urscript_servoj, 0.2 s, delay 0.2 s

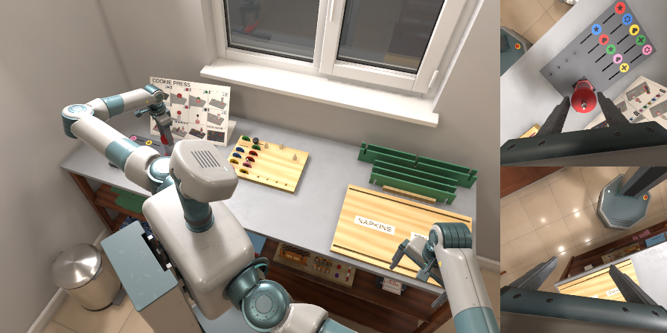R joints 105 71 -93 122 -79 97 -129, 469 -392 333, 0 0 -100, 0 100 0, 128. L joints 83 110 -101 99 -90 72 168, 260 751 145, 0 0 -100, 0 100 0, 68. Torso joints 723. Base. Camera -101 -451 1330, 36 53 -77, 80 -60 -4
servoj([1.8405, 1.2381, -1.6165, 2.1257, -1.3841, 1.7014, -2.2439]) # right
rq_move(0) # right
servoj([1.4492, 1.9274, -1.7613, 1.7244, -1.5754, 1.2595, 2.9327]) # left
rq_move(120) # left
set_torso([0.723])
set_base([0.000, 0.000, 0.0000])

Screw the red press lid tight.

servoj([1.4488, 1.9267, -1.7612, 1.7234, -1.5746, 1.2601, 2.9315]) # left
rq_move(152) # left
set_base([0.000, 0.000, -0.0002])
